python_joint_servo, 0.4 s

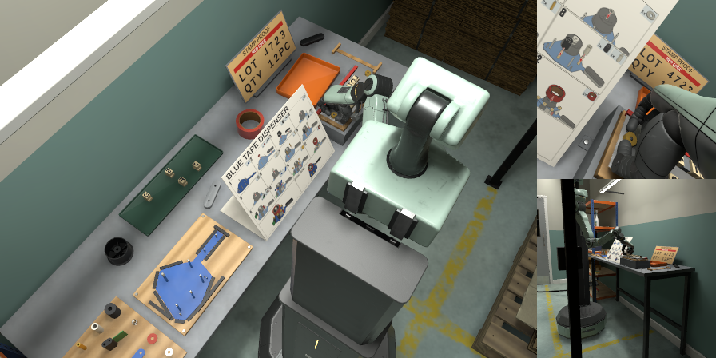R joints -27 20 95 31 -94 -52, 513 353 934, 1 0 -100, 5 100 0, 6, tips 24 39 127, 24 75 128, 8 53 79, -13 49 71. Torso joints 707. Base. Camera -448 -60 2296, 40 30 -87, 56 -83 -2
arm.servo_j([-0.475, 0.352, 1.657, 0.549, -1.632, -0.907])
arm.gripper.move(0.006)
arm.move_thumb(0.024, 0.039, 0.127)
arm.move_index(0.024, 0.075, 0.128)
arm.move_middle(0.008, 0.053, 0.079)
arm.move_ring(-0.013, 0.049, 0.071)
torso.move(0.707)
base.move(0.000, 0.000, 0.000)

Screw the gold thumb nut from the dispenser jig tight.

arm.servo_j([-0.497, 0.307, 1.726, 0.455, -1.557, -0.720])
arm.gripper.move(0.000)
arm.move_thumb(0.024, 0.058, 0.118)
arm.move_index(0.027, 0.059, 0.121)
arm.move_middle(0.008, 0.054, 0.076)
arm.move_ring(-0.013, 0.051, 0.068)
